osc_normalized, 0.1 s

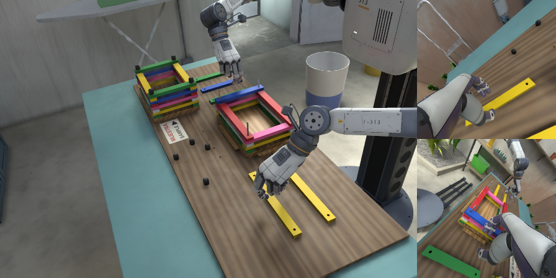R 458 -283 131, 2 0 -100, 10 100 0, 36, tips 15 21 124, 23 72 125, 6 72 125, -10 40 66, -21 39 59. L 619 185 65, 0 -1 -100, -100 10 0, 36, tips 14 -21 124, 24 -72 125, 6 -72 125, -10 -40 66, -22 -40 60. Base. Camera 999 694 756, -31 -72 -63, -88 46 -10

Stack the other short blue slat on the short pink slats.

[-0.026, -0.142, -0.011, 0.000, 0.000, 0.000, 0.24, 0.000, 0.000, 0.000, 0.000, 0.000, 0.000, 0.000, 0.000, 0.000, 0.000, 0.000, 0.000, 0.000, 0.000, 0.000, 0.000, 0.000, 0.000, 0.000, 0.000, 0.000, 0.24, 0.000, 0.000, 0.000, 0.000, 0.000, 0.000, 0.000, 0.000, 0.000, 0.000, 0.000, 0.000, 0.000, 0.000, 0.000, 0.000, 0.000, 0.000]
